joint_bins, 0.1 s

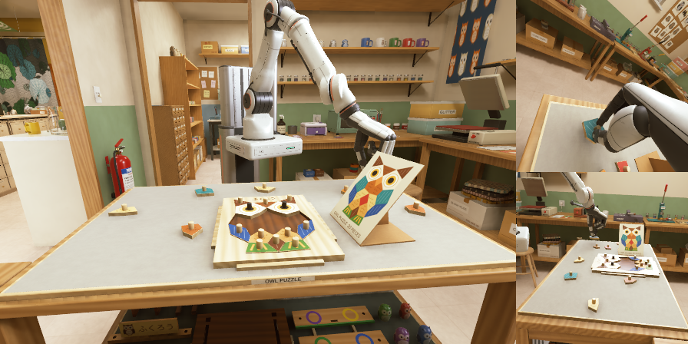R joints -4 20 120 66 24 -104, 609 135 905, 1 1 -100, 79 61 2, 0, tips 21 49 177, 23 79 178, 9 62 95, -14 58 84, -30 58 76. Torso joints 545. Base. Camera 1107 -564 1119, -85 45 -27, 48 88 -1

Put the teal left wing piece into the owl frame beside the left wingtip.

135 122 130 121 127 141 0 128 128 128 128 128 128 128 129 127 127 129 128 128 129 127 128 128 128 128
